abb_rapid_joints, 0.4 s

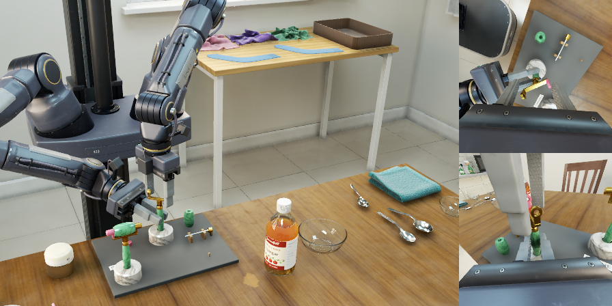R joints 39 86 37 118 -30 -51 113, 501 -2 73, 78 57 -26, 59 -81 0, 16. L joints -17 55 12 84 -34 56 -23, 501 -1 135, 0 0 -100, 95 32 0, 63. Torso joints 525. Base. Camera 1553 -327 794, -81 39 -45, 43 90 2
T_ROB_R: MoveAbsJ [38.9,86.4,37.5,117.8,-29.8,-50.5,112.6], vmax, fine, tool0;
T_ROB_R: g_MoveTo 15.8;
T_ROB_L: MoveAbsJ [-17.0,55.3,11.8,83.8,-34.3,55.5,-23.3], vmax, fine, tool0;
T_ROB_L: g_MoveTo 62.8;
Set_torso [525.3];
Set_base [0.0,0.0,0.0];

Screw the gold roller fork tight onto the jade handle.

T_ROB_R: g_MoveTo 0.0;
T_ROB_L: MoveAbsJ [-25.4,54.7,-1.2,83.7,-21.8,52.3,25.1], vmax, fine, tool0;
